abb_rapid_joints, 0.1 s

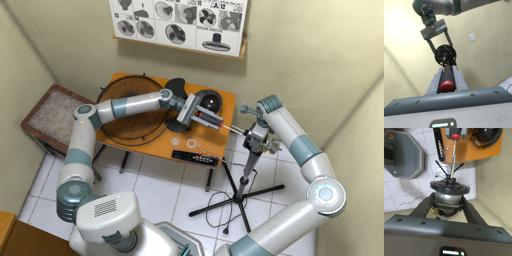R joints 113 32 -110 93 -72 83 -32, 640 -181 984, 0 -2 -100, 100 -2 0, 81. L joints 60 39 -71 89 -19 43 69, 638 1 955, 1 -100 3, -96 -2 -29, 30. Torso joints 626. Base. Camera 37 -262 2259, 36 24 -90, 50 -87 -3
T_ROB_R: MoveAbsJ [113.1,31.8,-109.8,93.1,-71.6,83.0,-32.3], vmax, fine, tool0;
T_ROB_R: g_MoveTo 81.5;
T_ROB_L: MoveAbsJ [59.7,38.8,-71.4,89.4,-18.8,42.6,68.8], vmax, fine, tool0;
T_ROB_L: g_MoveTo 29.9;
Set_torso [626.4];
Set_base [0.0,0.0,0.0];

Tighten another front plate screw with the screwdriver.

T_ROB_R: MoveAbsJ [113.1,31.8,-109.8,93.2,-71.6,82.9,-32.3], vmax, fine, tool0;
T_ROB_R: g_MoveTo 71.5;
T_ROB_L: MoveAbsJ [65.5,39.9,-80.8,89.3,-7.8,41.2,98.0], vmax, fine, tool0;
T_ROB_L: g_MoveTo 20.1;
Set_base [0.0,-0.1,0.0];
